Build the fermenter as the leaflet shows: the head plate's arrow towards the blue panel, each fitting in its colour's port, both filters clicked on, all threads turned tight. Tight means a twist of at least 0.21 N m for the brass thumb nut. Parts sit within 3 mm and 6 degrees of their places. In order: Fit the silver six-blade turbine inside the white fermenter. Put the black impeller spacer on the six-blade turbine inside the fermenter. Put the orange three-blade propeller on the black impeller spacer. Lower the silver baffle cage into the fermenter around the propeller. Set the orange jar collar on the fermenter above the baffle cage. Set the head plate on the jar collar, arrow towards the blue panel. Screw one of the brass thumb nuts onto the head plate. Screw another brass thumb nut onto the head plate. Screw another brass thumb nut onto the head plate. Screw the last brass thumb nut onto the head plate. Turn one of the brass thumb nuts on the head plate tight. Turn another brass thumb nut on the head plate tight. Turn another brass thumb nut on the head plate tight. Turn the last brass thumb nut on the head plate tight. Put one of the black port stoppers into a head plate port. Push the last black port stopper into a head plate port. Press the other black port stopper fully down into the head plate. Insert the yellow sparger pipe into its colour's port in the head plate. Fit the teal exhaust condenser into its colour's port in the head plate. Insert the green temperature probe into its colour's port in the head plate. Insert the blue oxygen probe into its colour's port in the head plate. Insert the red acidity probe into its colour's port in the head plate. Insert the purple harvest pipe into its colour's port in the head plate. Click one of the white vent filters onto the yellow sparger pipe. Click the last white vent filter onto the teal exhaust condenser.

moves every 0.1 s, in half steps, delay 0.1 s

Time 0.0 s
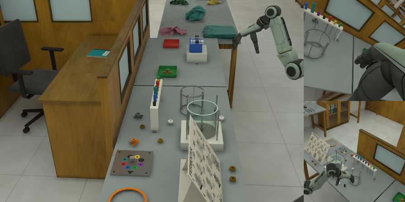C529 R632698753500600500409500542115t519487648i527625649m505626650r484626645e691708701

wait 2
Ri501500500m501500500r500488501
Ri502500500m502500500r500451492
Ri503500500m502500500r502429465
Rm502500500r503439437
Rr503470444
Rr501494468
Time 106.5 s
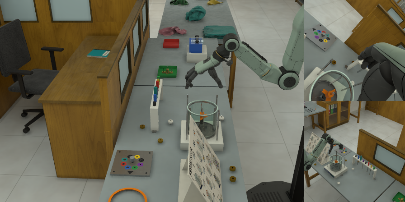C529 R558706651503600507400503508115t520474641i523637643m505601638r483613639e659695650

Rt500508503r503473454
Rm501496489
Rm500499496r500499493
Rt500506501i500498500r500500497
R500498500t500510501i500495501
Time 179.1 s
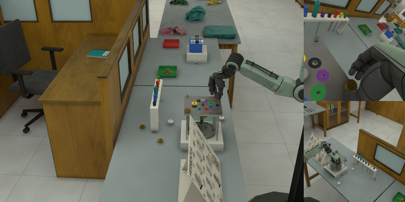C529 R578728674500600500468500595037t517525649i531581650m508581649r487549577e670696619

R476500518t503510499r500500501
R487500527t502513498
R496500532t500515498
R511500530t496515498
R522500526t493510498
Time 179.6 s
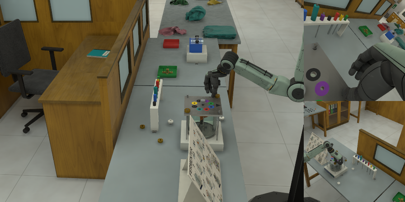C529 R573728679500600500468500595031t527531649i531581650m508581649r487549578e665696621

R532500515t490507498
R534500502t491500499
R529502491t494496500
R521500482t496493501
R510502475t498492502
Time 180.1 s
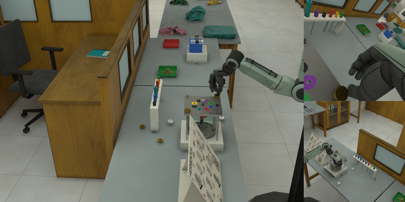C529 R581728681500600500468500595021t516540646i531581650m508581649r487549578e669696620

R500502473t501491502
R490502474t503490503
R482502476t506491502
R473500484t508494502
R468500496t509499501
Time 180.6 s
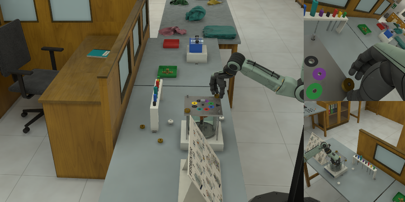C529 R580728674500600501468499595034t514527649i531581650m508581649r487549578e672696619

R470500511t508503500
R476500521t505506499
R488498526t502508499
R497498530t500510499
R509498529t496511498
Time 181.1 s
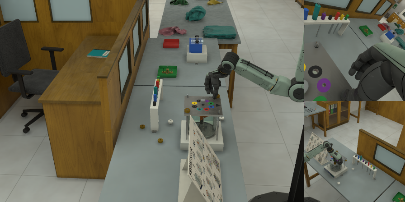C529 R574728677500600500468500595038t526524650i531581650m508581649r487549578e665696621

R520500525t493511498
R529500518t490509498
R536500508
R534502494t485499500
R527502482t488493501
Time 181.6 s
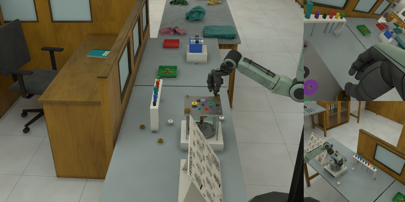C529 R579728682500600500468500595020t523542646i531581650m508581649r487549578e667696620

R513502473t492491502
R501502470t496491501
R490502474t501492501
R482502479t504493501
R477500488t507496501
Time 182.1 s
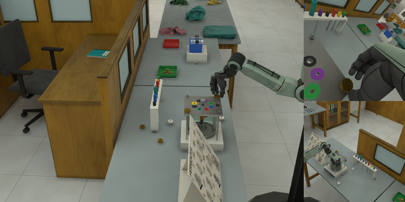C529 R581729675500600501468499595031t511530648i531581650m508581649r487549578e672696618

R472498498t508499501
R471500509t508503501
R475500520t508506500
R485500529t506510500
R495500534t503513499
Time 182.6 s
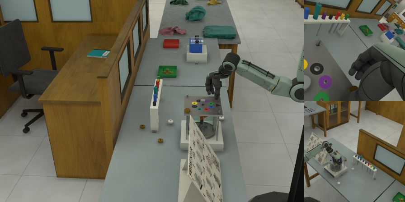C529 R575729676500600500468500595041t521521650i531581650m508581649r487549578e667696620

R509500532t499515498
R521500527t494514498
R530500516t491511498
R535500507
R532500494t488498500
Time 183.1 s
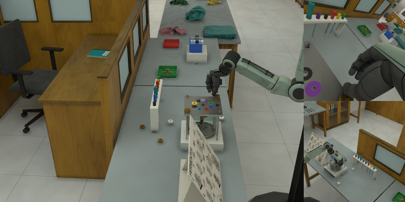C529 R577729682500600500468500595020t526542647i531581650m508581649r487549578e666696621

R527502482t490493501
R515502474t492489501
R502502472t496487502
R490502474t500487502
R482502476t504490502
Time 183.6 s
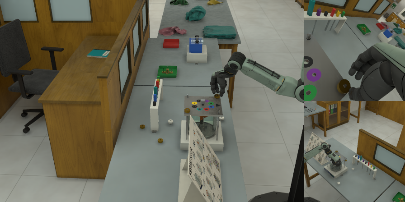C529 R582729677500600501468499595027t511535647i531581650m508581649r487549578e672696618

R474500485t507494502
R472500498t508498501
R472500511t507502500
R476498521t506505500
R487500527t504508499
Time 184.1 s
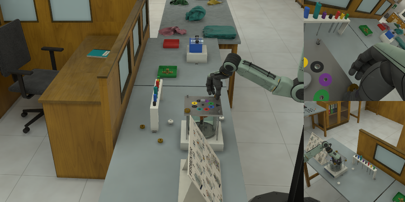C529 R575729675500600501468500595040t519521650i531581650m508581649r487549578e668696620

R498500531t501512499
R509500529t498514498
R520500525t494514498
R530500519t490511498
R536500508t488509498
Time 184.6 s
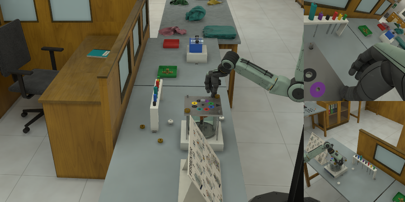C529 R575729681499600500468500595029t532533648i531581650m508581649r487549578e665696621

R536500495t485500499
R528502483t489494501
R515504474t491490502
R502502472t496490502
R490502474t500491502
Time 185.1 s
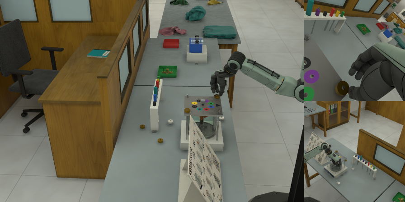C529 R582729678500600501468499595024t512537647i531581650m508581649r487549578e671696619

R482500479t504493502
R475500487t507496501
R472500498t509499501
R469498498t509502500
R468494496t508506500
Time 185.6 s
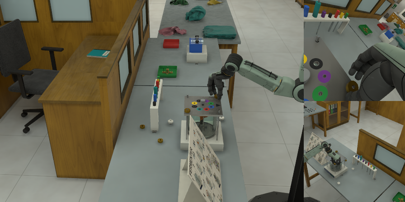C529 R577729674500600501468500595038t515524649i531581650m508581649r487549578e669696619

R480494499t505507499
R494498500t501504499
Rt499502500r500500501
hold
R500498500
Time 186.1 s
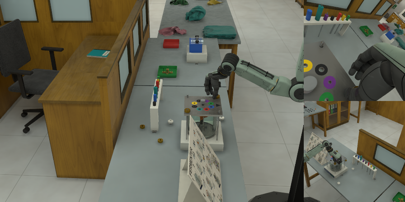C529 R573728673500600501468499595030t521531649i531581650m508581649r487549579e666696621

R498484501t499500500r500500501
R500464500
R500446500
R500436500
R500454500
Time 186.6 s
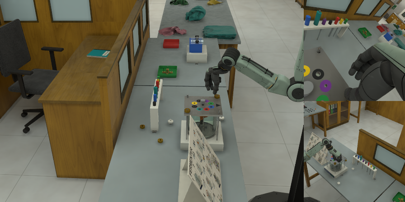C529 R573719673500600501468499595030t520531649i531581650m508581649r487549580e664696621

R500482500
hold
hold
hold
B505500500
B514500500
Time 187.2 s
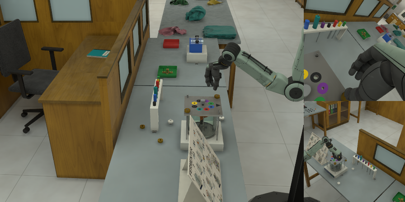C529 R573715673500600501468500595030t520531649i531581650m508581649r487549580e661696622

B525500501
B535500501
B544500501
B550500501
B555500501
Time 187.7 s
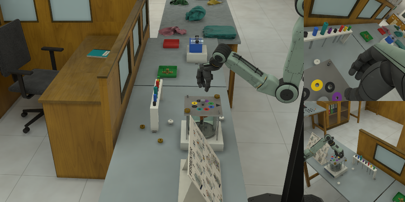C529 R559715669500600500468500595030t520531649i531581650m508581649r487549580e647696618

B557500501
B556500501
B553500500
B548500500
B541500500
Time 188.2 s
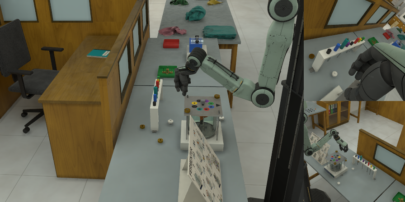C529 R530715660500600501468499595030t520531649i531581650m508581649r487549580e618696609

B532500500
B522500500
B511500500
hold
hold
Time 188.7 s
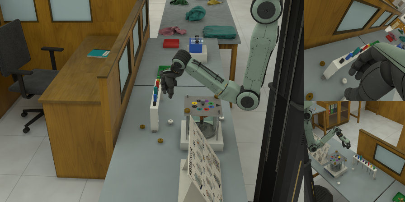C529 R514715655500600501468500595030t520531649i531581650m508581649r487549580e603696604

hold
hold
hold
R490522495500514500500
R488540492500528500500
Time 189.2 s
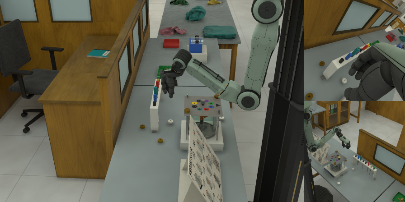C529 R515715655500600501468500595030t520531649i531581650m508581649r487549580e603696604

R485550489500534500500
R482552489500534500500
R481552490500534500500
R481552490500536500500
R484552490500536500500
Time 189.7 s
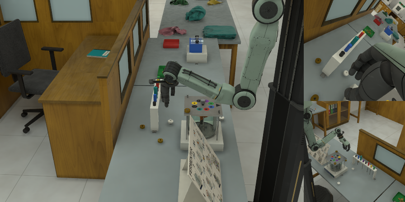C529 R511728653500600501497499600030t520531649i531581650m508581649r487549580e597695605

R484552490500534500500
R484552490500534500500
R484552490500534500500
R485552492498534501500
R485552492498534501500
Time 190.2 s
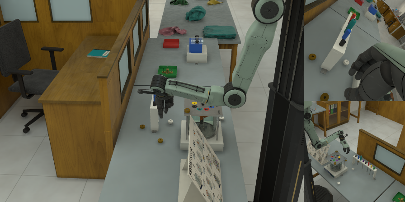C529 R506743650501600501531499595030t520531649i531581650m508581649r487549580e586693606

R488552492500536500500
R490552495500536500500
R493554495498534501500
R495554497498532501500t500498500i500502500m500502500
R497550497500524500500t500495500i500505500m500506500
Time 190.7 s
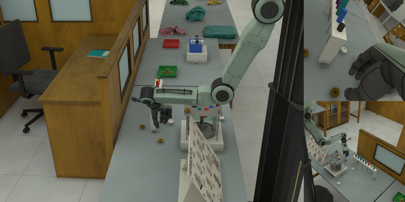C529 R503758648500600500561500580030t520531649i531581650m508581649r487549580e572689608

R499540498500516500500t500495500i500505500
R500522500t500496500i500504500
hold
R500500500
hold
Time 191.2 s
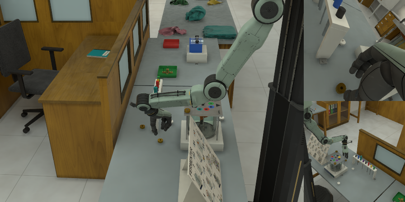C529 R503767648500600500571500571041t519526649i531587650m508587649r487549580e566686609

R500504500
R500524503
R500546503497500500500
R501552502
R500544500
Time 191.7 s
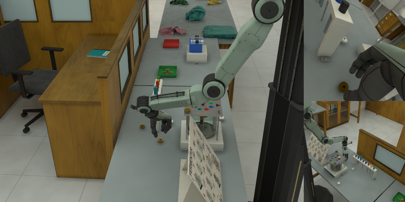C529 R503772648500600499571500571042t519526649i531587650m508587649r487549580e563685610

R500536500
R500528500t500503500i500499500m500499500
R500522500t500504500i500495500m500496500
R502516499t500506499i500498500m500498500r500500499
Rt500501500r500499500
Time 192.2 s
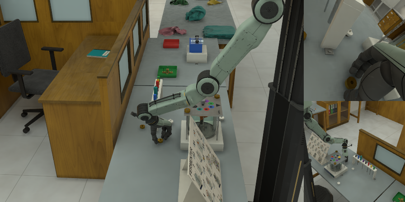C529 R503782648500600499571500571039t519528649i531585650m508586649r487549580e557681611

R500502500t500501500i500499500m500498500
Rt500506499i500496499m500497499r500500499
Rt501512498i499493499m499494499r500500496
Rt502520495i499490498m499491497
Ri499492499r500500496
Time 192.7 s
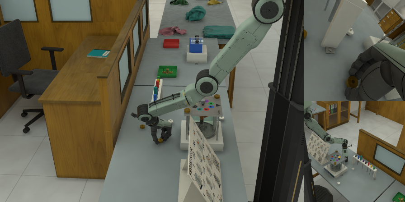C529 R503783648500600499571501571027t520535648i530580649m508581649r487548578e556680611

Rt501514496i499491498m500493498r500500497
Ri499490498r500500497
Rt501514496m500493498r500501497
Rt501515496m500493498r500501497
R499488498500498500500i499490497m500493498r500501497
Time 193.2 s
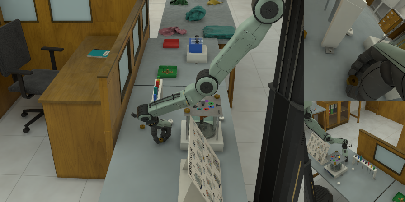C529 R503783648500600499571500571021t520538647i530578649m508578648r487548573e556680611

R500466500500496500500
R500450503500492500500t501516495m500492498r500501497
R502442509500484500500
R503438513500478500500
R504436520500472500500r500502499
